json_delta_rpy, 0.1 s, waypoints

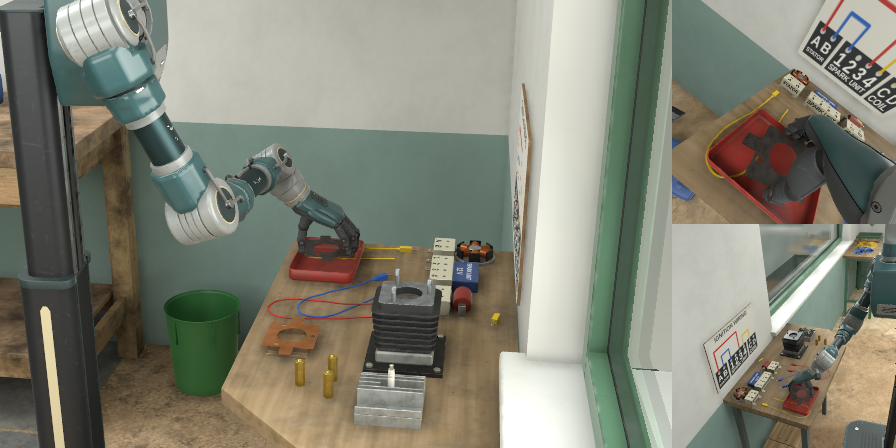R 384 249 40, 1 15 -99, 100 8 2, 83, tips 14 -1 124, 21 98 125, 4 96 125, -12 97 122, -28 93 107. Base. Camera 475 -1678 829, -3 93 -36, 100 4 0

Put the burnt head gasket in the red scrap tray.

{"arm": {"position": {"x": -1.4, "y": -2.6, "z": -21.5}, "grip": 0.71, "thumb": {"thumb_x": 0.7, "thumb_y": 17.1, "thumb_z": 1.0}, "index": {"index_x": 0.5, "index_y": -11.7, "index_z": 2.0}, "middle": {"middle_x": -0.6, "middle_y": -3.7, "middle_z": 0.0}, "ring": {"ring_x": 0.2, "ring_y": -2.1, "ring_z": 0.2}, "little": {"little_x": 0.0, "little_y": 0.7, "little_z": 0.3}}, "base": {"forward": -0.1, "left": -0.1, "turn_left": 0.0}}
